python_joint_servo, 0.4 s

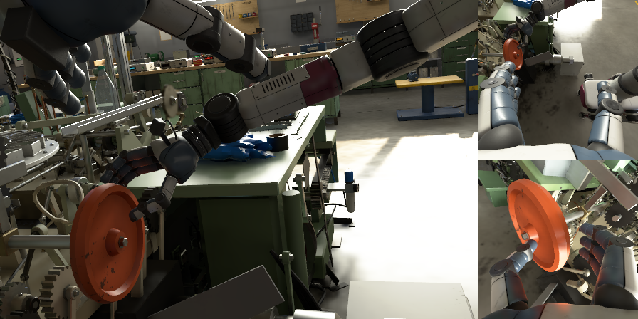R joints 63 30 108 45 -51 -25 -9, 800 -221 887, 70 54 -46, 71 -54 46, 70, tips 0 -45 145, 23 43 146, 0 43 146, -23 43 146. L joints 138 42 21 98 15 -54 -22, 520 171 1119, -1 -84 -54, -100 3 -4, 126, tips 0 76 145, 23 -74 147, 0 -74 147, -23 -74 147. Torso joints 251. Camera 362 504 1132, 28 -93 -24, -96 -26 -12
right.servo_j([1.094, 0.528, 1.891, 0.785, -0.895, -0.439, -0.149])
right.gripper.move(0.070)
right.move_thumb(0.000, -0.045, 0.145)
right.move_index(0.023, 0.043, 0.146)
right.move_middle(0.000, 0.043, 0.146)
right.move_ring(-0.023, 0.043, 0.146)
left.servo_j([2.409, 0.731, 0.367, 1.711, 0.265, -0.938, -0.390])
left.gripper.move(0.126)
left.move_thumb(0.000, 0.076, 0.145)
left.move_index(0.023, -0.074, 0.147)
left.move_middle(0.000, -0.074, 0.147)
left.move_ring(-0.023, -0.074, 0.147)
torso.move(0.251)

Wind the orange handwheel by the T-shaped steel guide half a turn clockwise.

right.servo_j([1.498, 0.546, 1.168, 1.035, -1.382, -0.214, 0.675])
